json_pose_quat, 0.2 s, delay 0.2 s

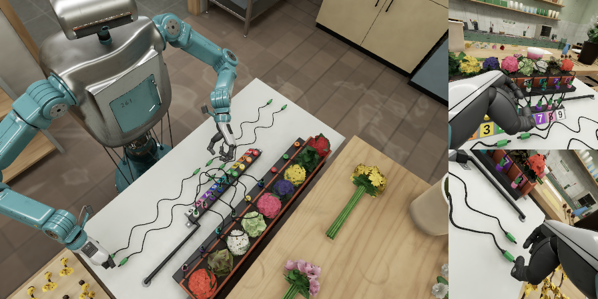R 439 -441 893, 0 -5 -100, 100 5 0, 11, tips 18 29 106, 17 66 107, 6 44 74. L 488 61 1002, 6 -75 -66, -100 -7 -1, 11, tips 18 -28 106, 17 -66 108, 7 -44 75. Base. Camera 808 -325 1945, -30 40 -87, 74 67 5
{"right": {"position": [0.439, -0.441, 0.893], "rotation": [0.015, 0.690, 0.723, -0.018], "gripper": 0.011, "thumb": [0.018, 0.029, 0.106], "index": [0.017, 0.066, 0.107], "middle": [0.006, 0.044, 0.074]}, "left": {"position": [0.488, 0.061, 1.002], "rotation": [0.277, 0.665, -0.622, 0.307], "gripper": 0.011, "thumb": [0.018, -0.028, 0.106], "index": [0.017, -0.066, 0.108], "middle": [0.007, -0.044, 0.075]}, "base": [0.000, 0.000, 0.000]}

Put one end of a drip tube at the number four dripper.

{"right": {"position": [0.439, -0.441, 0.884], "rotation": [0.018, 0.688, 0.725, -0.018], "index": [0.017, 0.066, 0.108]}, "left": {"position": [0.462, 0.049, 0.985], "rotation": [0.177, 0.699, -0.664, 0.198], "gripper": 0.012, "index": [0.017, -0.066, 0.107]}}
